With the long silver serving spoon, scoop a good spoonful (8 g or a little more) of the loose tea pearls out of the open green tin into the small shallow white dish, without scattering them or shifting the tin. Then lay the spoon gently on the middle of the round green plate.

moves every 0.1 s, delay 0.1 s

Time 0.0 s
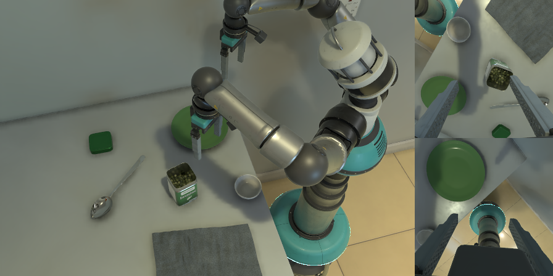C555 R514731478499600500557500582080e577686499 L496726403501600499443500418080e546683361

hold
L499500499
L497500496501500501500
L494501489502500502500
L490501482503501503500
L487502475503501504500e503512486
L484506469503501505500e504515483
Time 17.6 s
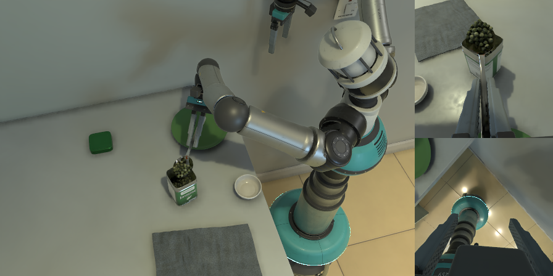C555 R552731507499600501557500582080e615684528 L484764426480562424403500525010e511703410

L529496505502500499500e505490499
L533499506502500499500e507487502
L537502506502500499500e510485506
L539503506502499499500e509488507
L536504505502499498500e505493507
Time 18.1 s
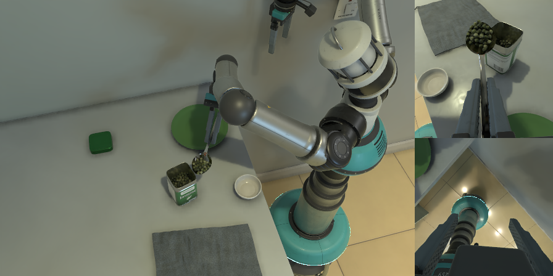C555 R552731507499600501557500582080e615684528 L500763429480565426403500526010e514697411

L531506505502500498500
L530509505502500499500
L529511505502500499500
L528513505502500499500
L526516505502500499500
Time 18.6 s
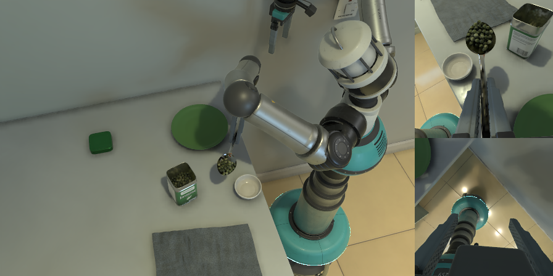C555 R552731507499600501557500582080e615684528 L519767431482568429403501526010e516695417

L525518505502500498500
L523519504502499498500
L521521503502499499500
L518521503
L512516502501500499500
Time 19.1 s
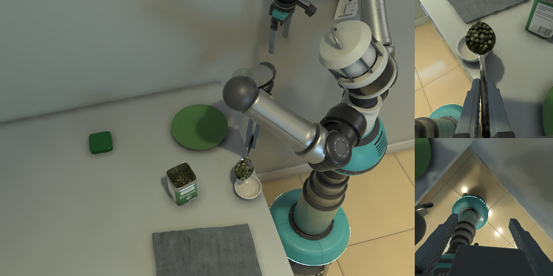C555 R552731507499600501557500582080e615684528 L531776433484571431403502525010e516698423

L507510501
L503505500501500500500
hold
hold
hold
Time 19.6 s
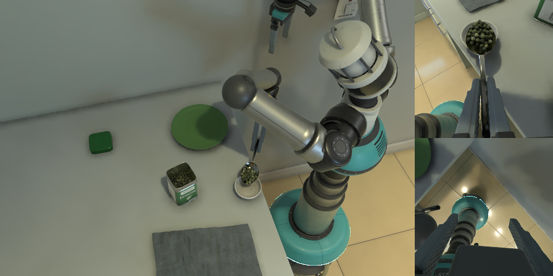C555 R552731507499600501557500582080e615684528 L535782433484572432403502525010e516701426

hold
hold
L501498500501500498500
L502496499503500496500
L503494498507500492500
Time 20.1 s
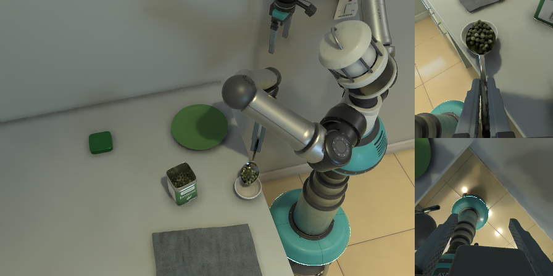C555 R552731507499600501557500582080e615684528 L535781433485573433403504525010e515700424

L503492497509500489500
L502490497510500487500
L501490497510500487500
L500490497510500488500
L499491498510500489500
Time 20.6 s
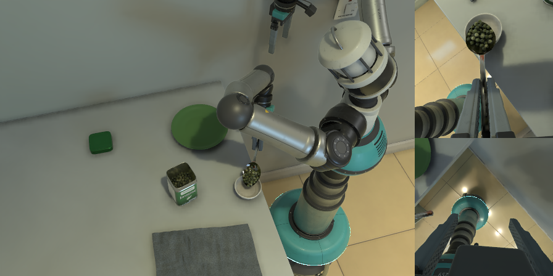C555 R552731507499600501557500582080e616684528 L536776432503585448406520527010e511701403

L498491499509500489500
L498492498508500489500
L498492498508500490500
L498491498508500490500
L498491498508501490500
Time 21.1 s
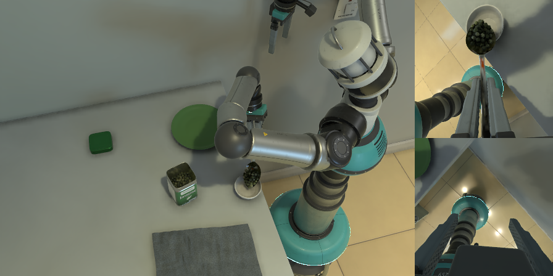C555 R552731507499600501557500582080e615684528 L535772431519590462411532531010e511705389

L497492497508500491500
L497492497508500491500
L496492497508500491500
L496491496507500490500
L495491495507500490500
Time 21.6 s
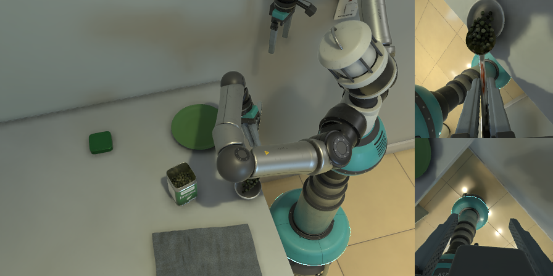C555 R552731507499600501557500582080e615684528 L534768430536590476418543538010e512711377

L495491495508500491500
L495492495508500491500
L494492495508500491500
L493491495507500490500
L494491494507501490500
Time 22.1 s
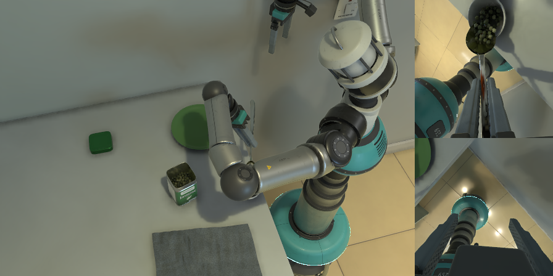C555 R552731507499600501557500582080e615684528 L531763427552585490426551545010e514717368

L494492494508501491500
L493492494508500491500
L493493493508500491500
L493494493508500491500
L492495493508500490500
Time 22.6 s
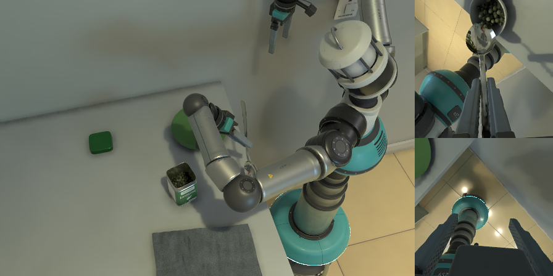C555 R552731507499600501557500582080e615684528 L526758424568574503437556554010e517722363

L492495493507500490500
L493496494507500492500e502502497
L494498495505500494500
L496499497503500496500
L499499499
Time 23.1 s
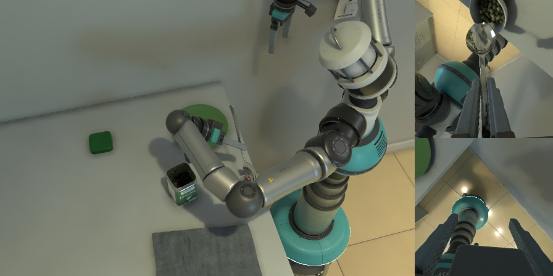C555 R552731507499600501557500582080e615684528 L523756421577562511445557561010e517724361

hold
L500500500
hold
hold
hold
L503497501499501501500
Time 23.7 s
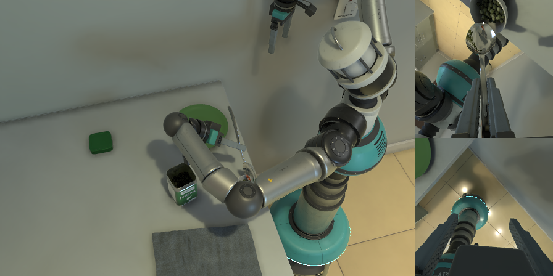C555 R552731507499600501557500582080e615684528 L522756420578561512446558561010e517724361

L506494503498503504500
L511490506496506508500
L516487508494509511500
L519489508493510513500
L519493509493510515500
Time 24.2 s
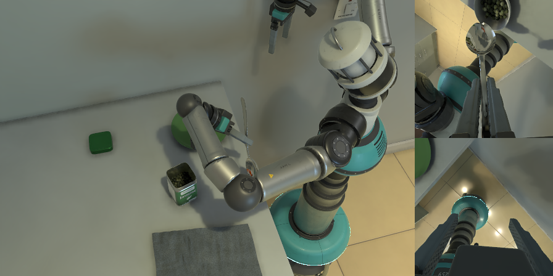C555 R552731507499600501557500582080e615684528 L528751423570572499445555563010e516720364

L513497511493509516500
L505500515493508517500
L495503519493507517500e495475529
L487506522493506518500
L479508525493505519500
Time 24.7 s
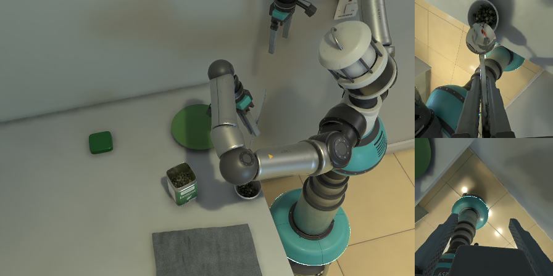C555 R552731507499600501557500582080e615684528 L531752431542588479439545566010e514709376

L474510526493505519500
L470512527493504519500
L469514527492503520500e500487542
L469516526492502520500e505483542
L468517525493501521500e507486541
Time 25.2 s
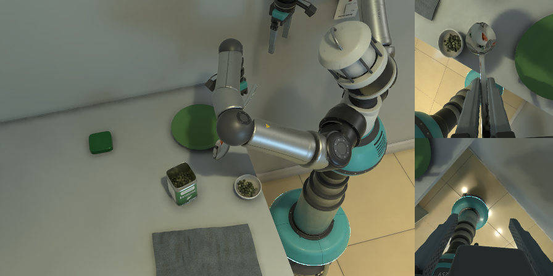C555 R552731507499600501557500582080e615684528 L516758445506593464431530565010e512701398

L463519525493501522500e506495543
L459522527493500523500e504504546
L456524528493499523500e504511547
L457524525493499521500e505517546
L466522519494499518500e504521538
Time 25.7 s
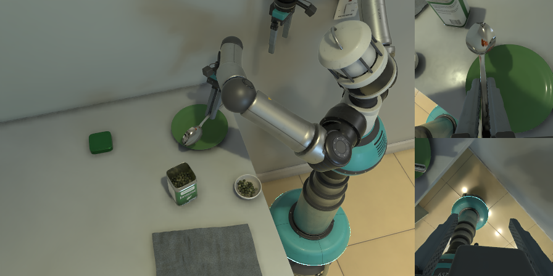C555 R552731507499600501557500582080e615684528 L493772461467580450422507562010e516702428

L477520512494499514500e502522528
L488522505495499509500
L496523501496500504500
L499518500498500502500
L500511500499500501500
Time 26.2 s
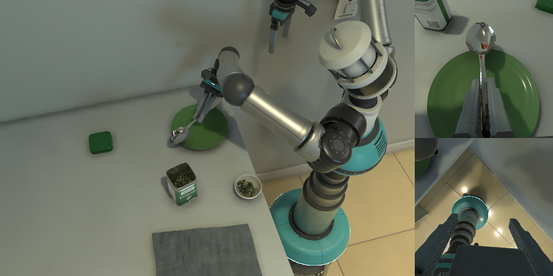C555 R552731507499600501557500582080e615684528 L487782465457570444421501561010e516711437

L501505500
hold
hold
L500500499
L500501498
L500502497
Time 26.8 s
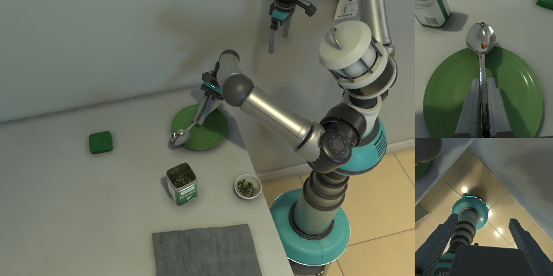C555 R552731507499600501557500582080e615684528 L487784464456570443421500561010e516713438

L501502497
L501503497
L501503496
L500502496
L500502498
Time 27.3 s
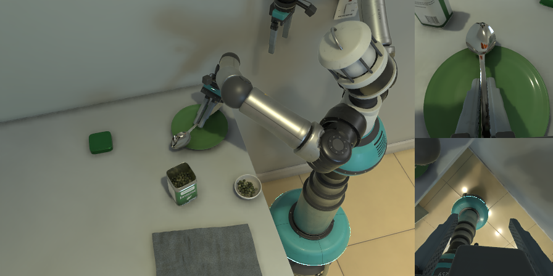C555 R552731507499600501557500582080e615684528 L487786462456570443421500561010e515713437

L500503500
L500503500
L500503500
L500503500
L500500500
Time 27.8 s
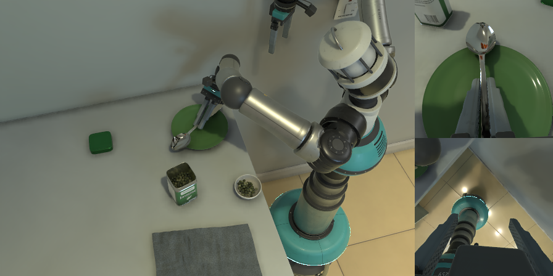C555 R552731507499600501557500582080e615684528 L487787462456569443421500561010e515714437

L500499500
hold
hold
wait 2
L500500500500500500518
hold
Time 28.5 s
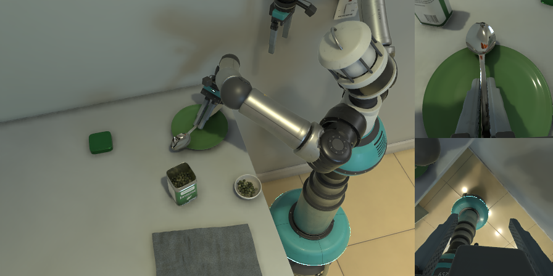C555 R552731507499600501557500582080e615684528 L487787462456570443421500561010e515713437

hold
hold
hold
hold
L501496501
L501490501500500501516
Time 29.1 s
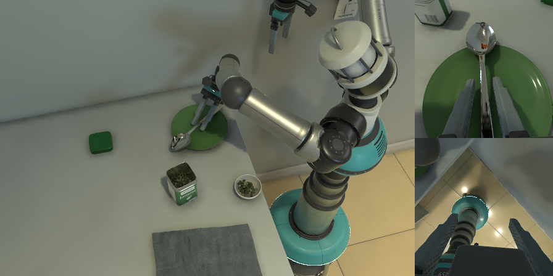C555 R552731507499600501557500582080e615684528 L487787462456570443421500561028e515713437

L502481502
L503474503500500500531
L503468504
L503464504499499500525
L504464504
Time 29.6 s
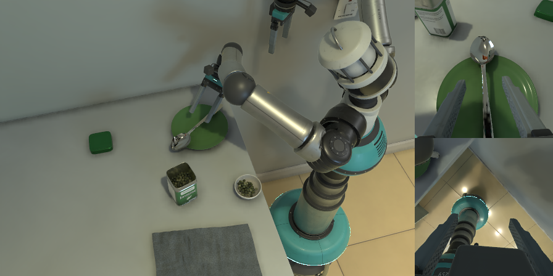C555 R552731507499600501557500582080e615684528 L488774464456570443421500561061e517708436

L504466504500500500515e509482499
L503472503e508485499
L502481502e506490500
L501491502
hold
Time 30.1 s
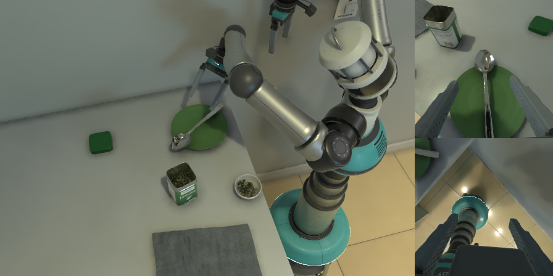C555 R552731507499600501557500582080e615684528 L490759466456570443421500561080e521700435

hold
hold
hold
hold
hold
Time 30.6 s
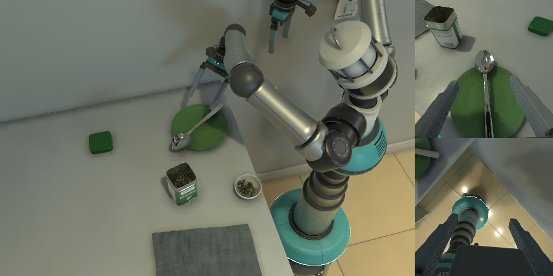C555 R552731507499600501557500582080e615684528 L490759466456569443421500561080e521700435

hold
hold
hold
hold
hold
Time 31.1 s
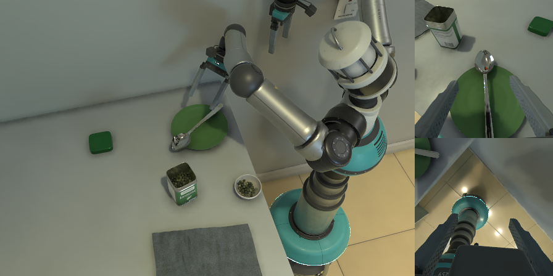C555 R552731507499600501557500582080e615684528 L490759466456569443421500561080e521700435

done
